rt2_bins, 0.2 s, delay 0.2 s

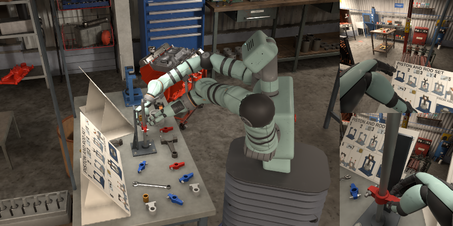R 623 -79 133, -26 48 -84, 84 54 5, 10, tips 13 28 104, 20 51 105, 6 49 106. L 431 232 404, 66 -33 -67, -42 -91 3, 81, tips 13 10 103, 18 -89 104, 3 -90 105. Base. Camera 89 1233 1074, 24 -81 -53, -96 -28 -2

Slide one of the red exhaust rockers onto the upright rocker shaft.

0 127 128 105 128 128 128 255 128 131 126 128 127 128 128 127 128 128 128 128 128 128 128 0 128 128 128 128 128 128 128 128 128 128 128 128
